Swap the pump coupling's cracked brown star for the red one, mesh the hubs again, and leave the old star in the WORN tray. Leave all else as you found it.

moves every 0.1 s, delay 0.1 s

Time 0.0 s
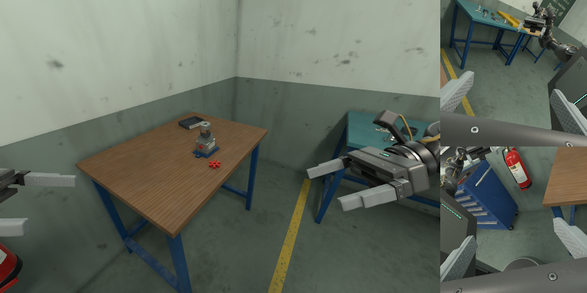C532 R547561309408538495507529595110e647577277 L433555296595523520526478406110e339554220

hold
B501500497
B502500489
B504500477
L501500501 B506500465
R502500500 B508500455
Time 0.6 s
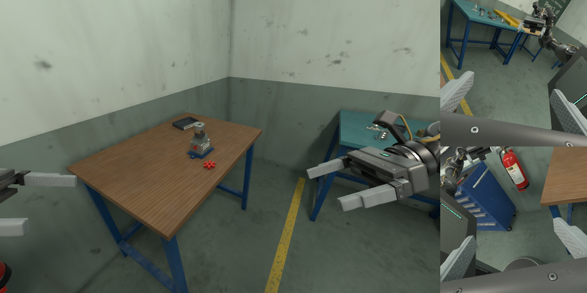C531 R547561309408538495507529595110e646577279 L433555296595523520526478406110e339554218

B510499445
B512499438
L501500500 B513499431
B514499427
B514499424
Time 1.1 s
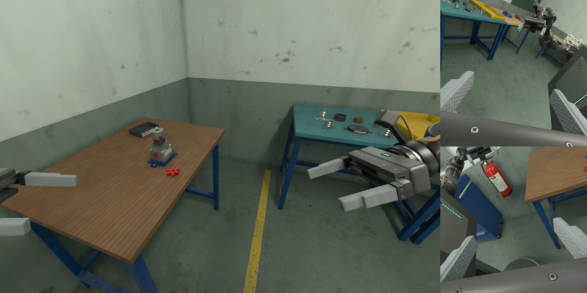C532 R547561309408538495507529595110e647576277 L433555296595523520526478406110e339554221

B515499421
B515499420
R501500500 L501500501 B514499423
B514499425
B513499430
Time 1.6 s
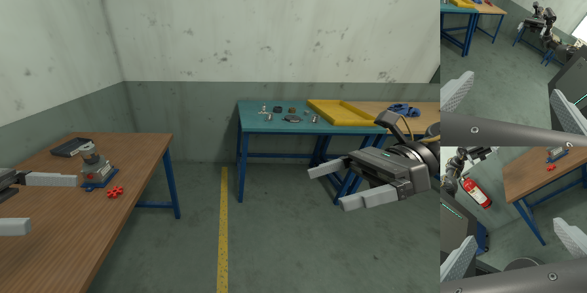C532 R547561309408538495507529595110e645576280 L433555296595523520526478406110e339555216

B512499438
B510499444
B509499454
R499500500 L499499499 B507500465
B505500476
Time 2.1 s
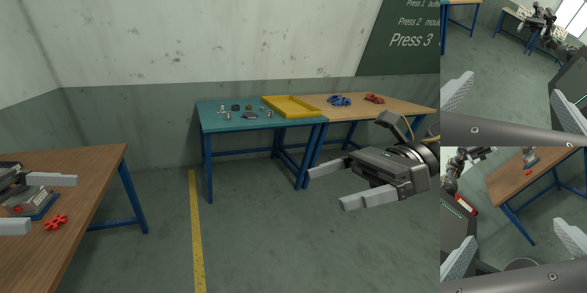C532 R547561309408538495507529595110e646576278 L433555296595523520526478406110e338555219

L499500499 B502500487
R499499499 L499500498 B502500495
B506500499
B514500500
B522500500
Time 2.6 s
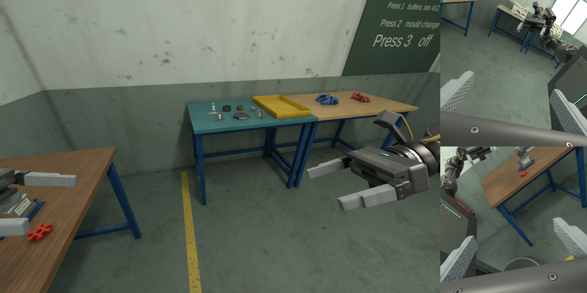C531 R547561309408538495507529595110e647577278 L433555296595523520526478406110e339554221

B530500500
B537500499
B544500499
B549500498
B555500498
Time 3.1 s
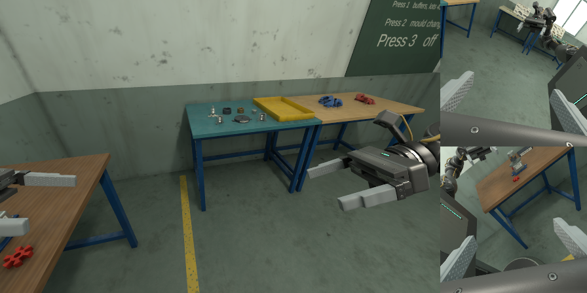C531 R547561309408538495507529595110e647576275 L433555296595523521526478406110e339554218

B561500497
B563500497
B567499496
B570499496
B572500498
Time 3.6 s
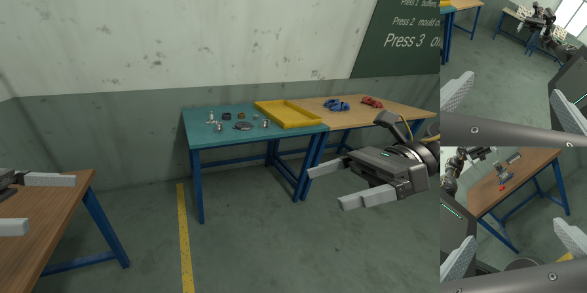C531 R547561309408538495507529595110e647577275 L433555296595523520526478406110e339554217

B573500499
B573500497
B572500496
B570500497
R500500500 B567500496
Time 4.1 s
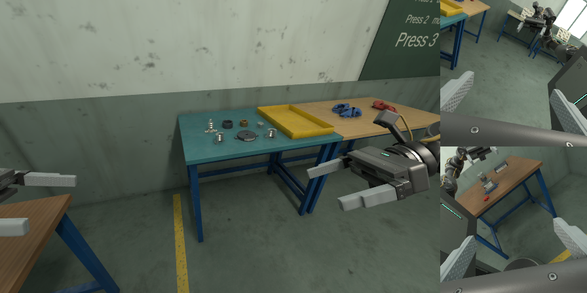C532 R547561309408538495507529595110e647576277 L433555296595523520526478406110e339554220

B564500496
B561500497
B556500497
B550500497
B544500498
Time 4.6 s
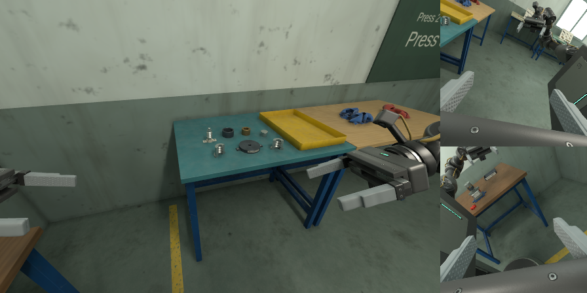C532 R547561309408538495507530595110e647576275 L433555295595523520526477406110e339554217

B538500498
B531500498
B523500499
B516500500
B508500500
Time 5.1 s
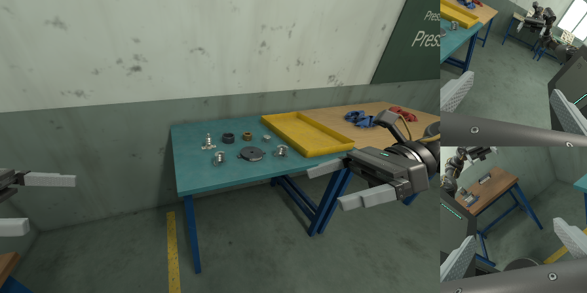C532 R547561309408538495507530595110e647576276 L433555295595523520526477406110e339554219

B502500501
B501500505
B502500511
B503500518
B503500524
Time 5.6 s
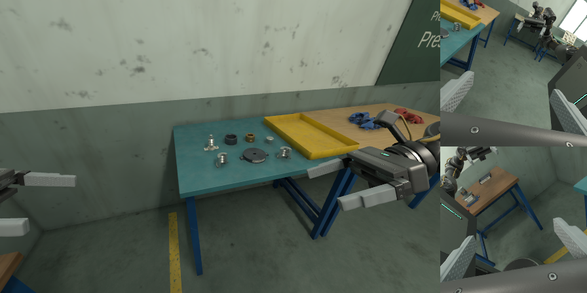C532 R546561309408538495507529595110e647576277 L433555296595523520526478406110e339554222

R499500500 B504500530
L499500499 B505500535
B507500540
B508500545
B508500550
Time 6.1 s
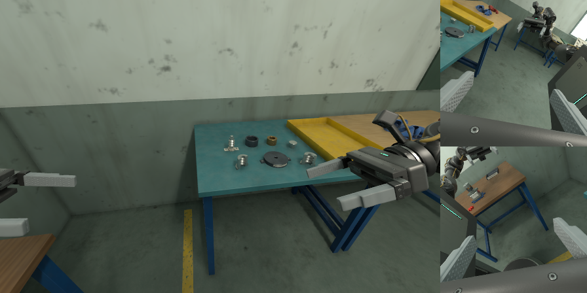C532 R546561309408538495507529595110e648577275 L433555296595523520526478406110e339554223

L499500499 B508500554
B509500559
B511500564
R499500501 B511500567
B511500571
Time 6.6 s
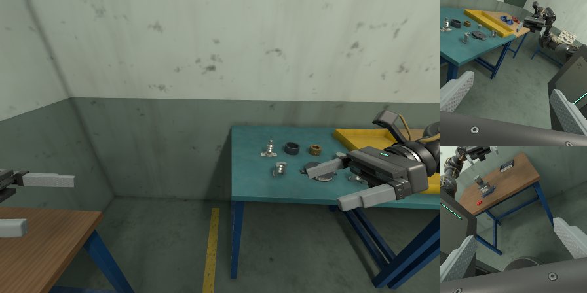C532 R546561309408538495507529595110e648577274 L432555295595523520526478406110e339553223

B512501575
B513501578
B513501579
B513501581
B514501585
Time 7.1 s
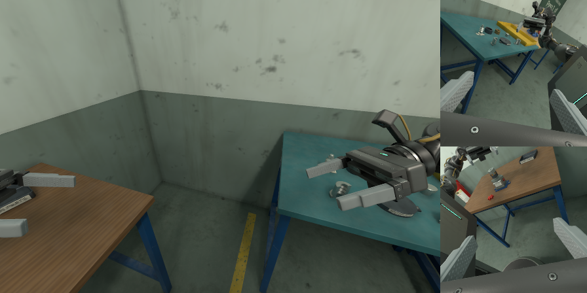C532 R546561309408538495507529595110e649577273 L432555295595523520526478406110e339553224

B514501587
R499500500 B514501588
B514501587
B515501588
B515501588
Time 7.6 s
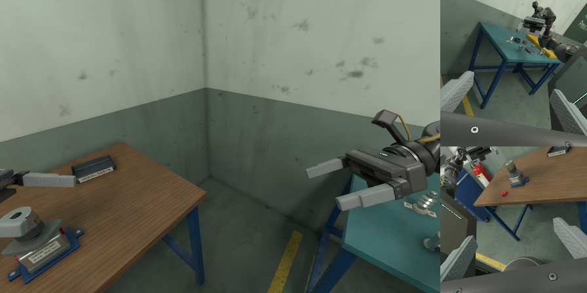C532 R546561309408538495507529595110e649577272 L432555295595523520526478406110e339553224

B514501587
B514501586
B514501585
B513501582
B513501581
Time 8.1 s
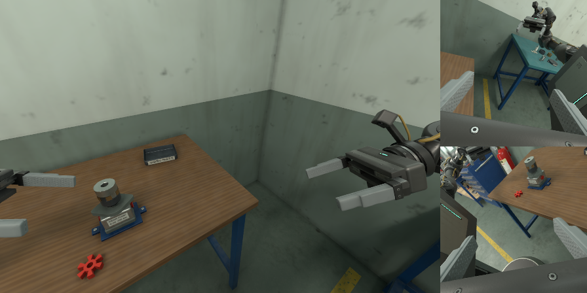C532 R546561309408538495507529595110e649577273 L433555295595523520526478406110e339553224

B513501579
B512501575
B511501572
B511501569
B511501563
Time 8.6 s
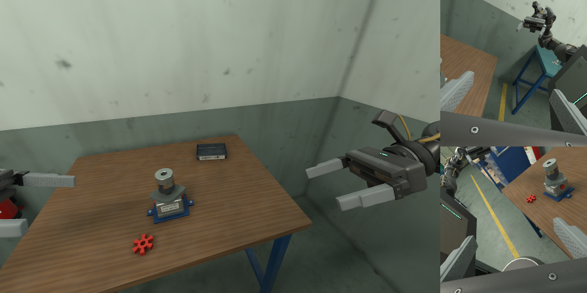C532 R546561309408538495507529595110e648577274 L433555295595523520526478406110e339553223

B510501560
B509501555
B508501550
B508501546
R501500499 B507501541
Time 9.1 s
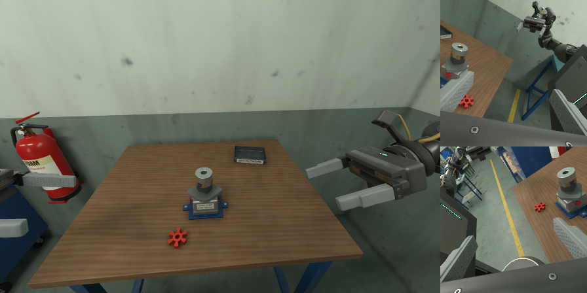C532 R546561309408538495507529595110e648577275 L433555295595523520526478406110e339553222

B506500536
L501500500 B505500529
B504500524
B503500519
B502500514
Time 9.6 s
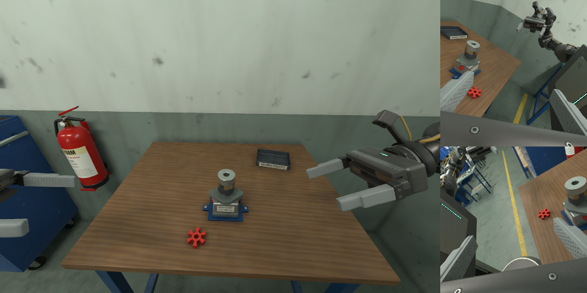C532 R546561309408538495507529595110e647577276 L433555295595523520526478406110e339553221

R501500500 B501500507
L501499500
hold
hold
hold
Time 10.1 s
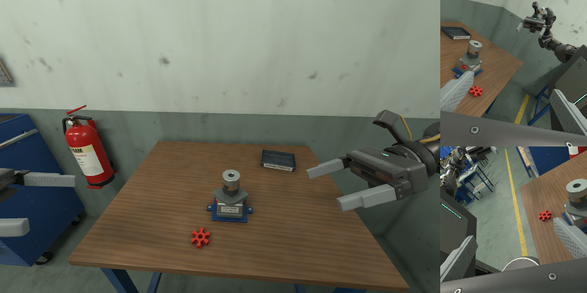C532 R547561309408538495507529595110e647577277 L433555296595523520526478406110e339554220

R498502503501501499468 L507501508500498502483
R496504507501502498500 L516502518499495503500
R493507512502502496500 L526504530499492505500
R491510516503503495500 L533506538499489507500
R490511519504504495500 L539508541499488509500
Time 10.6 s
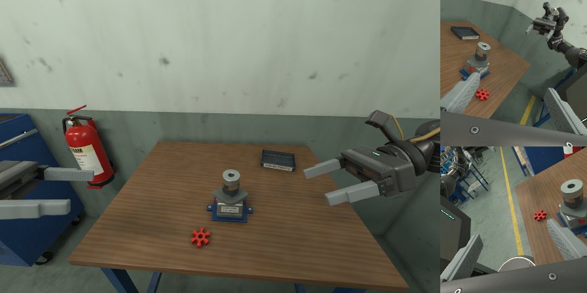C532 R545563312409542498510527596086e646576281 L441556304592528528534478409093e340569238

R490512520504505494500 L541509539498487510500
R489513522504506493500 L542511537498487510500
R487514523505506493500e487493521 L542514536499486509500
R486514524505506493500e489489518 L542517533499486509500e543473561
R486514524505506492500e490487516 L544518531498486509500e544460552
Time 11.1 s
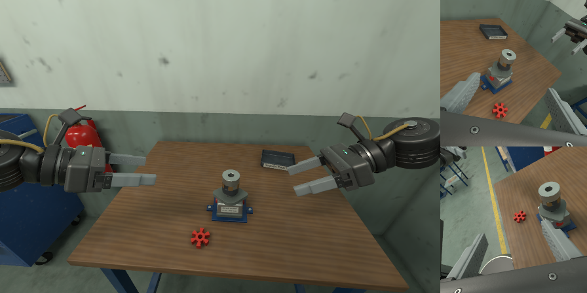C532 R538570324415551510522518596078e639575291 L462562324578543546557483419093e357569280

R487513523505506493500e489487517 L544520527498486509500e547450545
R488513523505506493500e488487516 L545523525498485510500e554446542
R488513522505506493500e489487515 L544525522499485509500e562443536
R489512521504505493500e489486514 L544527520499486509500e570443530
R491510517503504495500e491488511 L542528515498487509500e574443521
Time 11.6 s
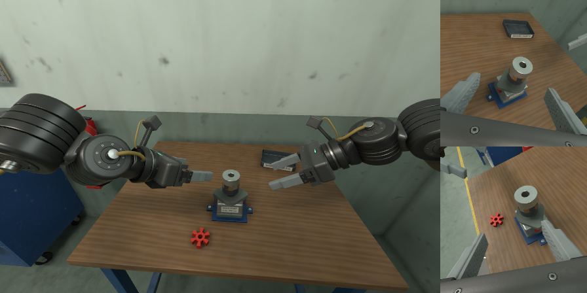C532 R531577336424561522533506594078e633568300 L485573337557555561576492436093e383545304

R493508514503504496500e492492509 L539527512498487508500e576446513
R495506510503503497500e493494507 L530522509499489506500e564460506
R496504507502502498500e495495505 L520515506499493504500e547478502
L509508503499496502500
R497500501500501499500
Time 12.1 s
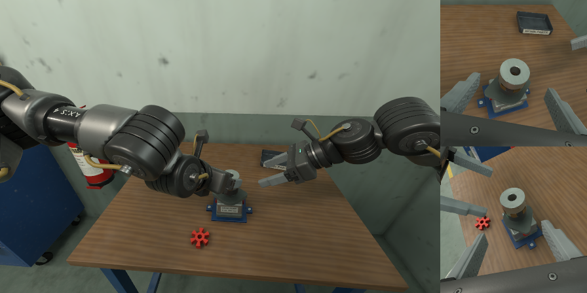C532 R528581342429564528537500593078e628564305 L501584343539562568587500450093e416523311

hold
L499501499
hold
L502503503500500500479
R500500500 L506508509
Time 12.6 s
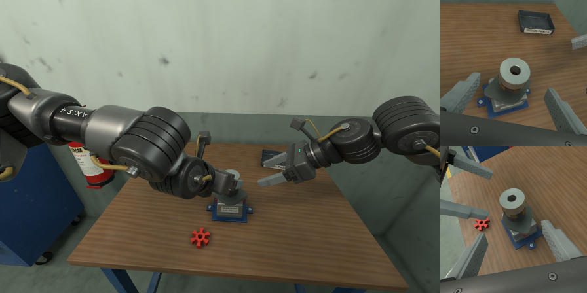C532 R528581342429564529538500593078e628563305 L501585343539562568587500451093e418523311

L509514515
L512518519
L511517519
L509514516
L506509510
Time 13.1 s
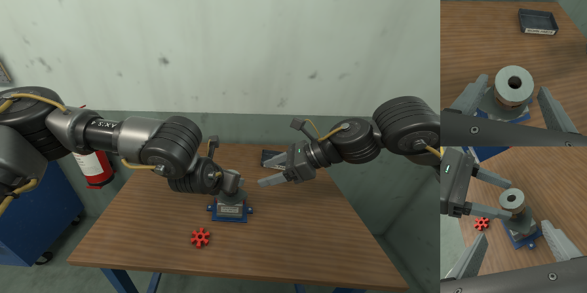C532 R528581342429565529538500593078e628564305 L506592351538563568587500451072e421531314

hold
hold
hold
L500500500500500500460
L500500500500500500460
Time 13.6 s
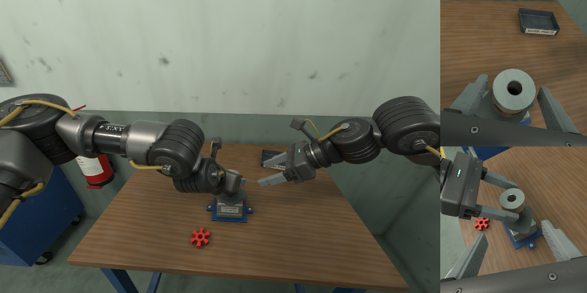C532 R528581342429564529538500593078e628564305 L507594353539562568587500451070e422534315

L500500500500500500460
L500500500500500500460
L500500500500500500490
L500500500500500500490
L500500500500500500490
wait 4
R497502501500503500500 L500495500
R493503502500507500500 L500490500
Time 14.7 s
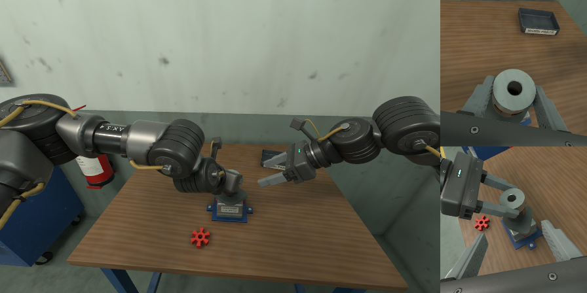C532 R528581342429565529538500593078e628564305 L507594353539563568587500451055e422534315

R490504502500510500500e493493507 L500484500e500493498
R489504501501512500500e492488507 L497481500e497486495
R489505501501512500500e490488509 L486480502
R488505502500512500500e486486512 L473481506
R488505502500512500500e485483512 L460489510
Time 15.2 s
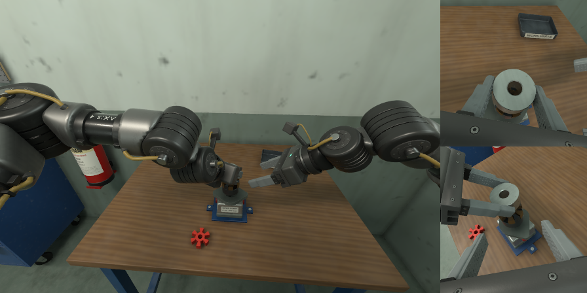C532 R523583343436564542555500584078e622558310 L504586354538563568587500451055e415528313

R487505502500512500500e481479513 L451496513
R488506502500513500500e480475513 L449501513
R489505502500513500500e475472514 L453500512
R490505501500512500500e473472513 L465500508
R490505501500512500500e468469513 L475499506
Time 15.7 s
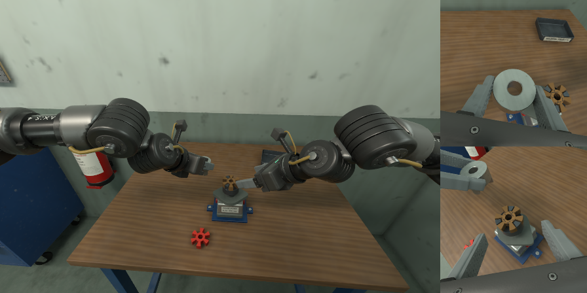C532 R518586344446564554571500571078e615549315 L483585359539563568587500451055e395533307

R490505502500512500500e465466511 L488499502
R490505502500512500500e461466510 L496499501
R490505501500512499500e457464508
R490505501500512499500e454464506
R491505501500511500500e459469503
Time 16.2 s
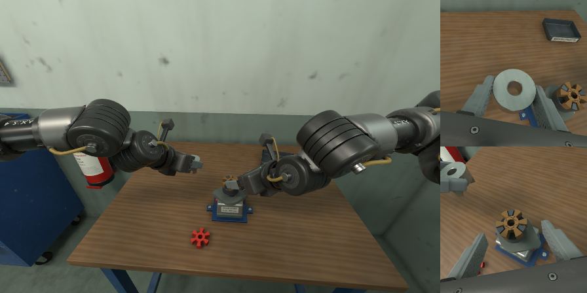C532 R512589345458564565584500554078e596532321 L476585361539563568587500451055e389535305

R493503500500508500500e468477500
R497501500e481487499
R500500500500502500500e493495500
hold
hold
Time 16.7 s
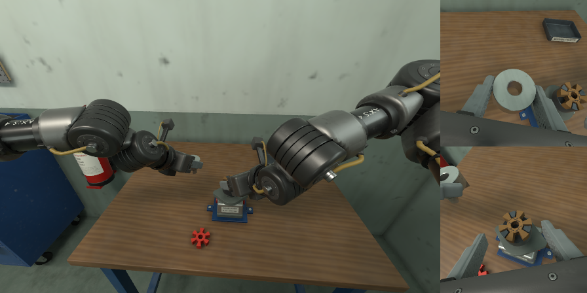C532 R509590346467564569590500544078e582522321 L476585361539563568587500451055e389535305

hold
hold
hold
R500499499 L500498499
hold
hold
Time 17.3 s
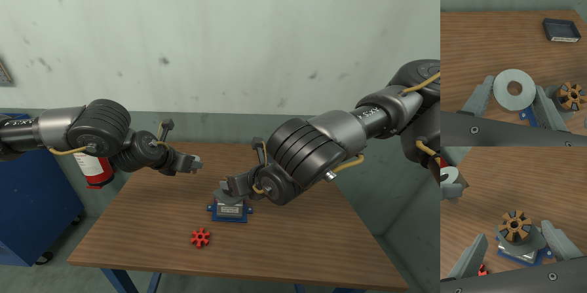C532 R509590346467564569590500543078e582522321 L476585361538563568587500451055e389535305

hold
R498504503500500500490
R496508508e500505502
R495511513e500505502 L500499499
R495512514500499500500e501503501
R495511512e500503501 L500498499
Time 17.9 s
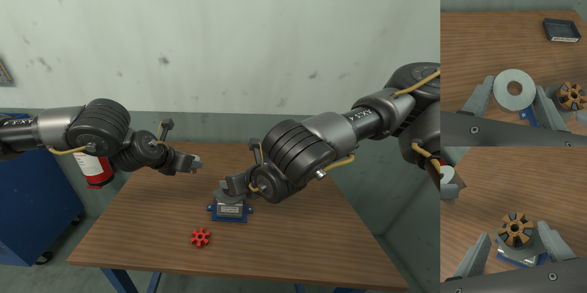C532 R508593349467564569590500543068e582524322 L476585361538563568587500451055e389535304

R497508508e500501500
R498504504500500500500e500502501
hold
hold
R500499499500500500486
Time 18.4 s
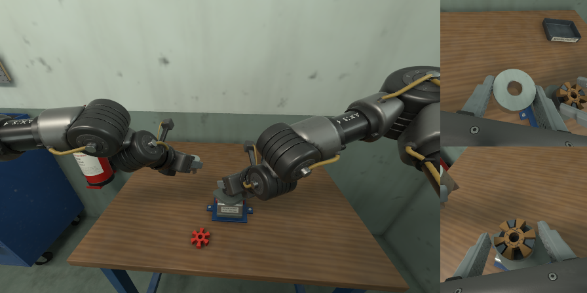C532 R506597353466564569590500544068e581525323 L476585361538563568587500451055e389535304

hold
hold
hold
R500499500
R500495500
R500490500
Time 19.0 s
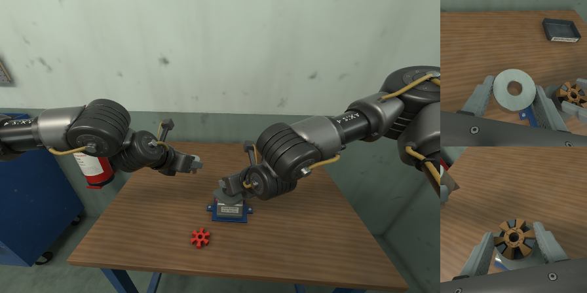C532 R506597353466564569590500544056e581525323 L476585361538563568587500451055e389535305

R500485499
R501483501
R508481509
R517480520500501500500
R527486531500502500500
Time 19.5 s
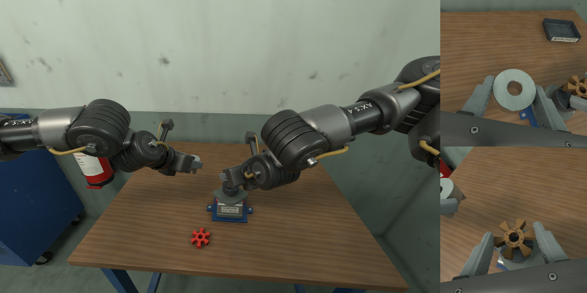C532 R508588355467564569590500544056e589521319 L476585361539563568587500451055e389535305

R533495538500503500500
R536500542501503500500e537519492
R536501543501503501500
R535504542501503501500
R535508541500504500500
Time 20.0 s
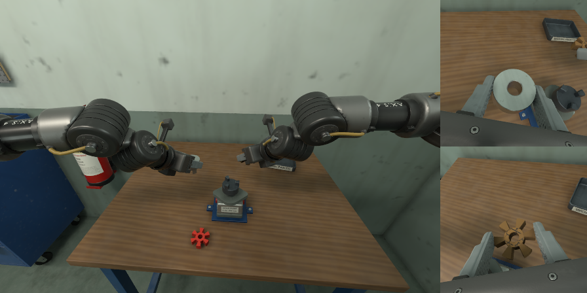C532 R523586374470564570592500540056e604528316 L476585361538563568587500451055e389535304

R535513541
R534517540500503500500
R534520540501503500500
R533521538501503500500e507517500
R533522538501503500500
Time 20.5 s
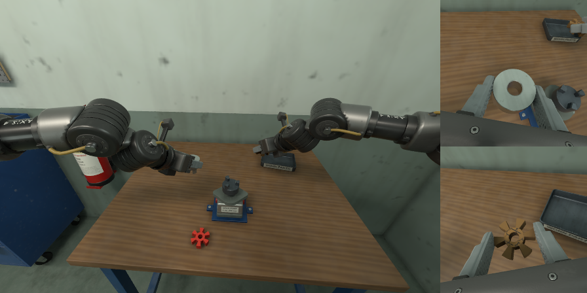C532 R541594395474565572594500535056e612540315 L476585361538563568587500451055e389535304

R531523537500503501500
R530526537500503501500
R530527537501503500500
R528527535501503500500
R526525531500503500500
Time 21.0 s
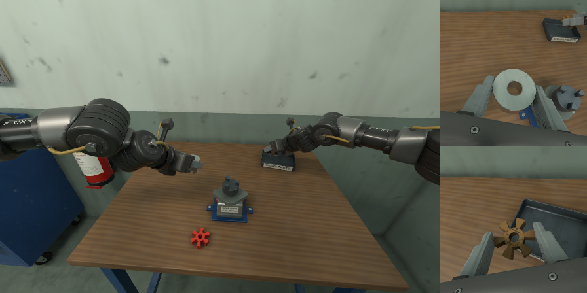C532 R558606415477564573595500530056e612549317 L476585361538563568587500451055e389535304

R520519524
R513513516
R506506508501501500500
hold
hold
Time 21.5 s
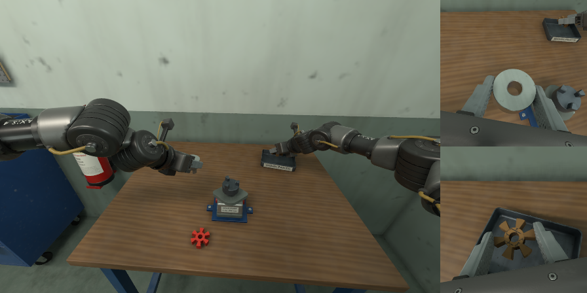C532 R567616427480564574596500527056e607556320 L476585361538563568587500451055e389535304

hold
hold
hold
R500506500
R501514500
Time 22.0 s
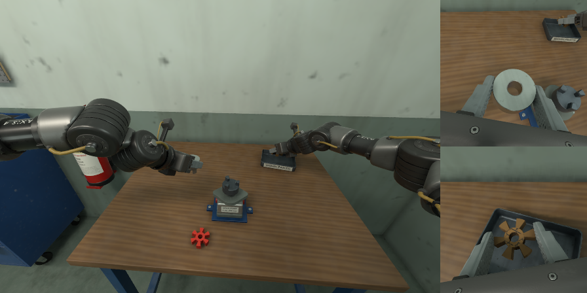C532 R567616427480564574596500526056e607556320 L476585361538563568587500451055e389535304

R502521500
R503522500
R503519499
R502514499500500500508
R501507499
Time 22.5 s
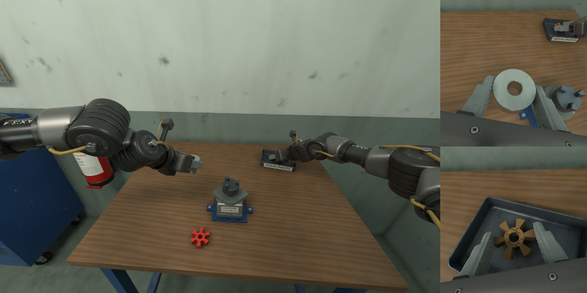C532 R568626427480564574596500527056e607562320 L476585361538563568587500451055e388535304

hold
hold
hold
hold
R500489500
R500477499
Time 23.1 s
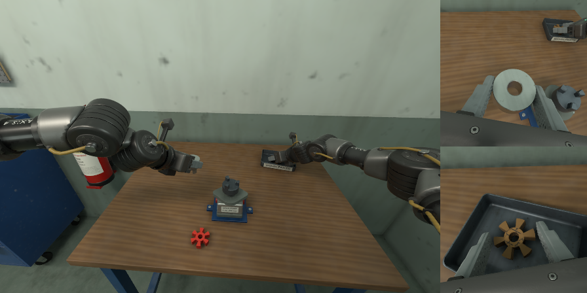C532 R568627427480564574596500527064e607563321 L476585361538563568587500451055e389535304

R498462496
R494453492e506470496
R489450486e507467494
R484451480e508469492
R479458474e507473492
